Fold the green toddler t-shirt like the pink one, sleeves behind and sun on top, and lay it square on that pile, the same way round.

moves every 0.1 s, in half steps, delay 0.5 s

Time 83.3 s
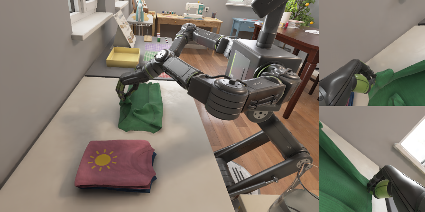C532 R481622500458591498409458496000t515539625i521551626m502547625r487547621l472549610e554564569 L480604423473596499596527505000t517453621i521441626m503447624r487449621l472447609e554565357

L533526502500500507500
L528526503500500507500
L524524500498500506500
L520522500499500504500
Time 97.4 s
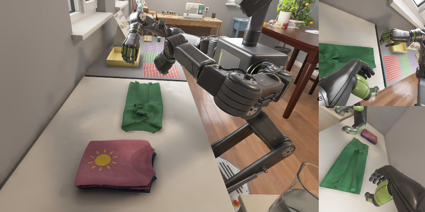C532 R477593504500600500477500403034t515522624i521571625m504572625r487572621l472574609e533572573 L521573469541516590567428482034t515478624i521429625m504429625r487428622l473426609e556560356

L430452521553464393500e478514526
L421468510549464395500e479512529
L418480500548464396500
L419492493546464400500
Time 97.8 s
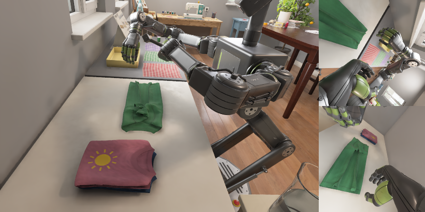C532 R477593504501600500477500403034t515522624i521571625m504572625r487572621l472574609e532573573 L514557482506457590513411457034t515478624i521429625m504429625r487428622l473426609e551562361

L424506489540466403500
L432520485538466407500e485506524
L445532484534466409500e485512524
L459546485529466410500e486506527
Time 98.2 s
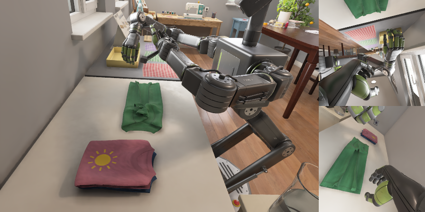C532 R477593504500600500477500403034t515522624i521571625m504572625r487572621l472574609e532573573 L495549484443447563469443424034t515478624i521429625m504429625r487428622l473426609e546565367

L478552486525468412500e488502523
L496558492519472415500e489502522
L512560494516474420500e490500520
L527560497512478422500e490496525
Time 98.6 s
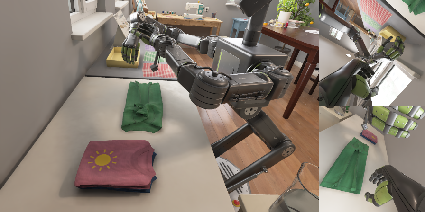C532 R477593504500600500477500403034t515522624i521571625m504572625r487572621l472574609e532573573 L478555480406488533468492406034t515478624i521429625m504429625r487428622l473426609e543566372

L538556498508480424500e490500525
L550552502504484429500
L558544502503488435500
L560536502499490440500
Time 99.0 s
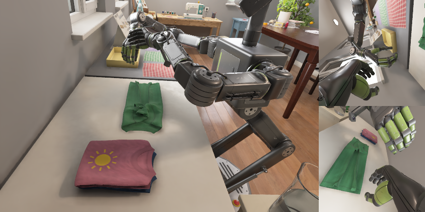C532 R477593504500600500477500403034t515522624i521571625m504572625r487572621l472574609e532573573 L476570478412544515494521402034t515478624i521429625m504429625r487428622l473426609e541566377

L562528500496492445500
L563520501494494451500
L559514501496496458500
L553510499494496464500
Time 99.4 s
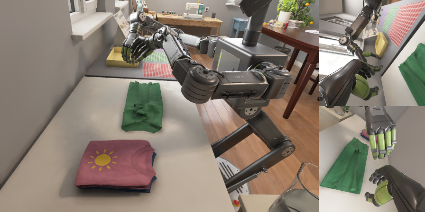C532 R477593504500600500477500403034t515522624i521571625m504572625r487572621l472574609e532573573 L487583478445583509518522404034t515478624i521429625m504429625r487428622l473426609e539566381

L545506496495498469500
L538502498496500475500
L530500497496500482500
L520500497498500489500e497506508
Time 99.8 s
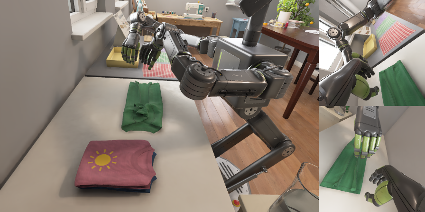C532 R477593504500600500477500403034t515522624i521571625m504572625r487572621l472574609e532573573 L500589478478598504529510405034t515478624i521429625m504429625r487428622l473426609e538565384

L511498498499500494500e497508508
hold
hold
hold
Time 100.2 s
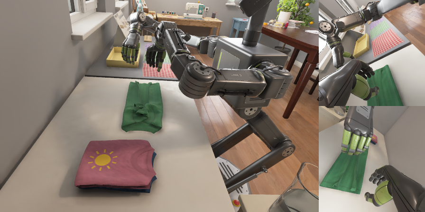C532 R477593504500600500477500403034t515522624i521571625m504572625r487572621l472574609e532573573 L509590478497600500530501405034t515478624i521429625m504429625r487428622l473426609e538565386

hold
R504506495502498501500 L503504507
R503516492 L500512517500504500500
R501524491500496500500 L500520524502506501500
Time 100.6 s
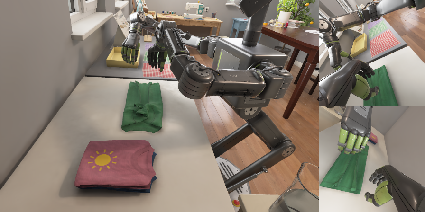C532 R477593504500600500477500403034t515522624i521571625m504572625r487572621l472574609e532573573 L510590478500600500530500405034t515478624i521429625m504429625r487428622l473426609e537566386

R501528491 L500524530502506501500
R503534490499494502500 L500532534502506501500
R504536488499494502500 L500538537502506501500
R504540488500494500500 L500542534502506501500
R503540485500494500500 L500544534500506500500
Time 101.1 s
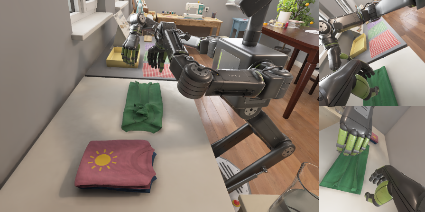C532 R477596503500600500479500402034t515522624i521571625m504572625r487572621l472574609e532574573 L510593481500600500528500404034t515478624i521429625m504429625r487428622l473426609e536567389

R503540485500494500500 L499546532500506500500
R502538487499494502500 L500546530e497512525
R503536490499494502500 L501544523502504501500e497494518
R503532490 L501540518e498488513
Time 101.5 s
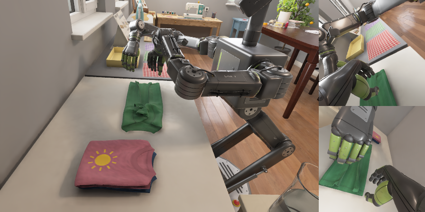C532 R477604501500600500483500402034t515522624i521571625m504572625r487572621l472574609e532577572 L509601489500600501524501403034t515478624i521429625m504429625r487428622l473426609e535572395

R501524491500496500500 L501534513e498492513
R503518492 L500528510e498498513
R504508495 L501516506
hold
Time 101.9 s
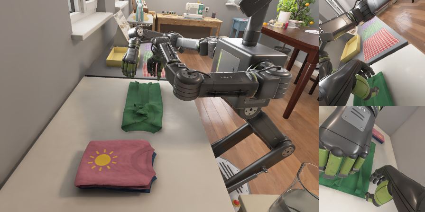C532 R477613498500600499487499401034t515522624i521571625m504572625r487572621l472574609e532581572 L509611496500600501520501402034t515478624i521429625m504429625r487428622l473426609e534574400

R501496498 L504496498500502500500
hold
hold
R502502497 L503504500
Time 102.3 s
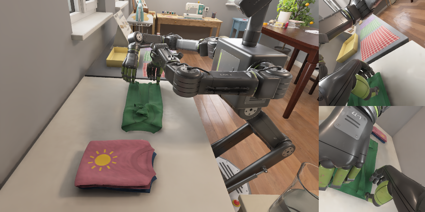C532 R477618497500600499489499401034t515522624i521571625m504572625r487572621l472574609e532583571 L508618498500600501520501402034t515478624i521429625m504429625r487428622l473426609e534574402

R502508497502498501500 L503510500
R502514497 L501514498
R501516496e502498501 L501516498
R501516496e502496501 L501514498
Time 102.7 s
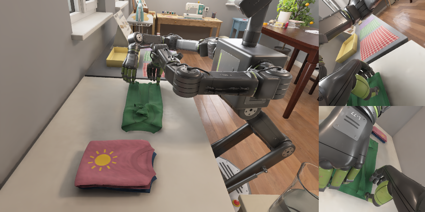C532 R477618497500600499489499401034t515522624i521571625m504572625r487572621l472574609e532583571 L509618498500600501519501402034t515478624i521429625m504429625r487428622l473426609e534574402

R501510498e500500500 L501510498
R503506500e498508496
Re498502499 L504502498
Rm500500501
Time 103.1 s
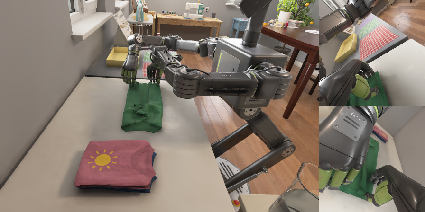C532 R477621497499600499490499401034t515522624i521571625m504572625r487572621l472574609e531583571 L509621498500600501519501402034t515478624i521429625m504429625r487428622l473426609e534575402

hold
hold
hold
R502500497 L501500498
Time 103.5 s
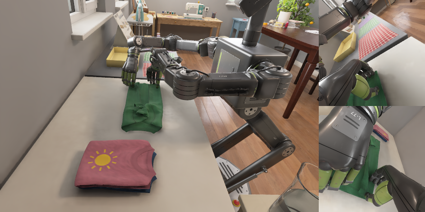C532 R477623496499600499490499401034t515522624i521571625m504572625r487572621l472574609e531583571 L509623498500600501519501402034t515478624i521429625m504429625r487428622l473426609e534576402

R502502497 L501502498
R501504498m500499499 L503504500
R503506500 L503504500
L503506500
R503504500501500498500
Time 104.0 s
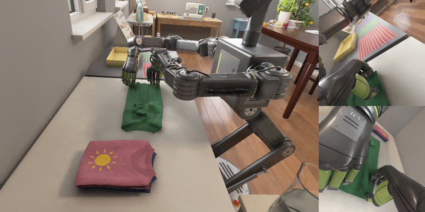C532 R477623496499600499490499401034t515522624i521571625m504572626r487572621l472574609e531583571 L509623498500600501519501402034t515478624i521429625m504429625r487428622l473426609e534576402

L501504498
L501506498
Rm499500501
Li500499501
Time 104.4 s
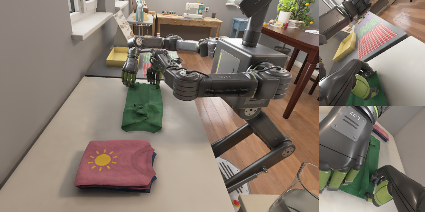C532 R477623496499600499490499401034t515522624i521571625m504571625r487572621l472574609e532583571 L509624498500600501519501402034t515478624i521429625m504429625r487428622l473426609e534577402

R503506500m500501501 Lm500499501
Ri500501500
L502504497500500500500
Ri500501501 Li500498500
Rt501501501i500499501m500497500r500498500l500498500 Lt500497500i500503500m500502501r500503500l500501500
R502504497t500504500i500495500m500494499r500495500l500495500 Lt500495500i500506500m500505500r500505500l500504500
Rt500505500i500493500m500494500 L502506494t500495500m500506500r500506500
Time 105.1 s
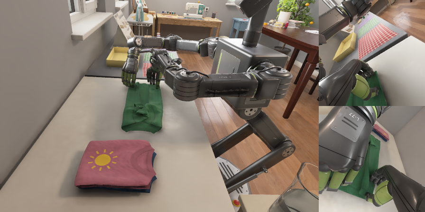C532 R477624496500600500490500401034t515522624i521571625m504571626r487572621l472574609e531584571 L509624498500600501519501402034t515478624i521429626m504429625r487428622l473426609e534577402

R502506494t500506500i500493500m500495500r500495500l500495500 L503506492t500495500i500506500m500506500r500506500l500504500
R503504492i500494500m500495500r500495500l501494500 L501506491t500495500i500506500m500505500r500506500l500505500
R503504492t501505500i500493500m500494500r500495500l501494500 L501506491t500495500i500507500m500506500r500506500l500505500
R502506494t501506500i500493500m500495500r500495500l500494500 L503506490t500495500i500507500m500506500r500506500l500505500
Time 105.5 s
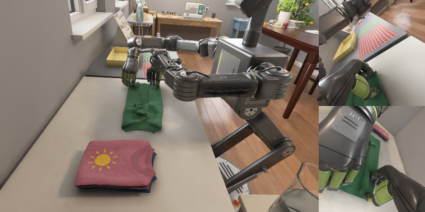C532 R477623496500600500490500401031t515523625i521570626m504569625r487569621l472572609e531583571 L509624498500600502519502402030t515476624i521431626m504431626r487431622l473427609e534577402

R502506494t501506500i500493500m500495500r500495500l500494500 L503506490t500495500i500507500m500505500r500506500l500506500
R504504495t500507499i500492499m500494499r500495500l500494500 L500506490t500494500i500507500m500506500r500506500l500506500
R504506495t500508499i500492499m500494500r500495500l500494500 L500506490t501494500i500508499m500506500r500506500l500506500
R502506494i500492499m500495500r500495500l500494500 L501506488t500493499i500509498m500506499r500506499l500506500
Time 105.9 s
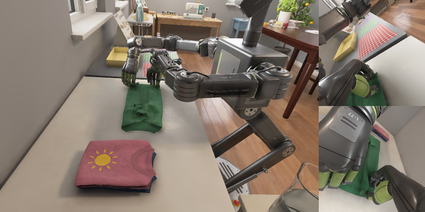C532 R477623495500600500490500401020t514527625i521562626m504562626r487563621l473565609e531584570 L509624498500600502519502402018t515471625i521438626m504438625r487438622l472433610e534578401

R502504494t501502499i500493498m500495500r500495500l500494500 Lt500492499i500508498m500506499r500506499l500506500
R502504494i500494498m500494499r500495500l500494500 L501506491t500496499i500503499m500506499r500506500l500506500
R502506494i500498499m500494499r500495500 L501506491t501495499i499504499m500502499l500506500
Rt501512498i500496499m500498499r501495500 Lt502482494i499510496m500505497
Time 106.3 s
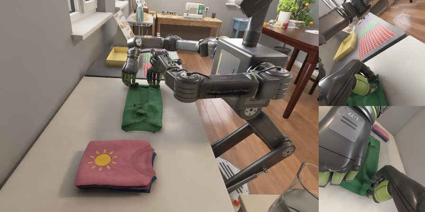C532 R477623494500600500490500401008t514531625i521554626m504555625r487557621l472557610e530584569 L509624496500600502519502402007t515467625i521445627m504444626r487445622l472441610e534578400

R503504500t502524493i499491496m501497497 L502504494t503471489i498515494m500507496
Rt504534487i498485493m501494496r500498500 Lt504465484i498520491m501509495
Rt504534486i497483492m501492496 L502506497
Lm501509496
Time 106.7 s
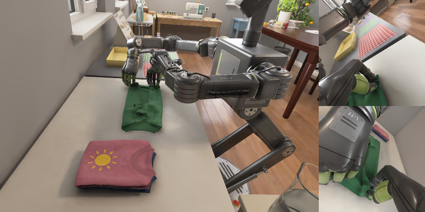C532 R477623493500600500490500401005t514528625i521547625m504550625r487550622l472550610e530584569 L509624495500600502519502402004t514467626i521449626m504447626r487451622l472448610e534578399

Lt505467485
Rt504533486
Rm500491496
hold
hold
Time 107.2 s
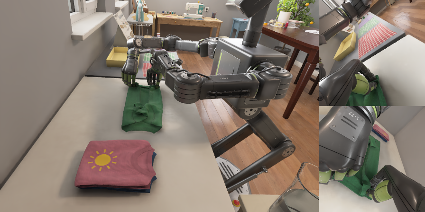C532 R477623493500600500490500401002t515533625i521549625m504551625r487547622l472549610e530584569 L509624495499600502519502402001t514464625i520448626m504448625r487452623l472451610e534578398

Rm501491495
hold
R503502500t504534486 L502502497
R502492497502500501500 L501492496
R502482497503500500500 L502482494501500498500
R502470494503500500500 L502470494503498500500
R501464491504500501500t504534485 L503464492
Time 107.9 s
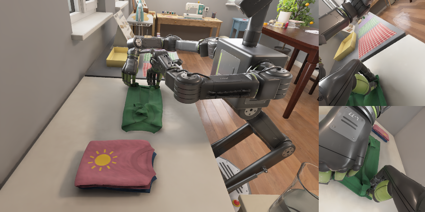C532 R477623493500600500490500401001t515533625i521549625m502550625r487547622l472549610e530584569 L509624495499600502519502402001t514464625i520448626m504448626r487452623l472451610e534578398

R503462490504500501500m503491495 L503462490503500500500
R504462488504500501500 L502462487
R502460484504500501500 L502460484504500501500
R504458478504498501500m501490495 L504460481
